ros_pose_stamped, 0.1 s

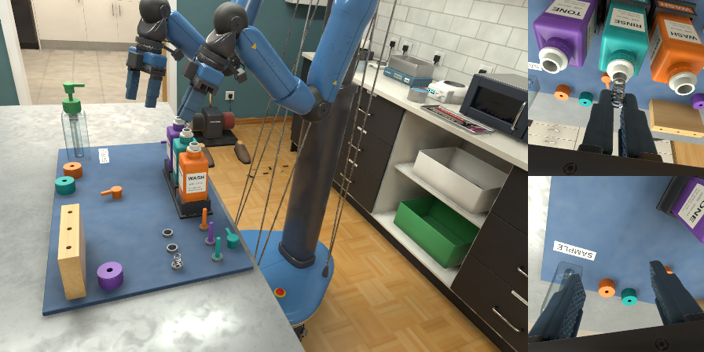R 536 -50 193, 24 9 -97, -34 94 0, 68. L 498 148 221, 41 -8 -91, 20 98 0, 12. Base. Camera 830 881 532, -54 -68 -50, -82 57 12
right_pose: {position: {x: 0.5357, y: -0.0499, z: 0.1932}, orientation: {x: -0.171, y: 0.977, z: 0.022, w: 0.125}}
right_gripper: {position: 0.0682}
left_pose: {position: {x: 0.4983, y: 0.1484, z: 0.2212}, orientation: {x: 0.097, y: 0.971, z: -0.021, w: 0.216}}
left_gripper: {position: 0.0123}
base: {forward: 0.0000, left: 0.0000, turn_left: 0.000}

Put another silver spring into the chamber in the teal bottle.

right_pose: {position: {x: 0.5358, y: -0.0497, z: 0.1932}, orientation: {x: -0.171, y: 0.977, z: 0.022, w: 0.125}}
left_pose: {position: {x: 0.4976, y: 0.1486, z: 0.2160}, orientation: {x: 0.097, y: 0.972, z: -0.022, w: 0.212}}
left_gripper: {position: 0.0095}
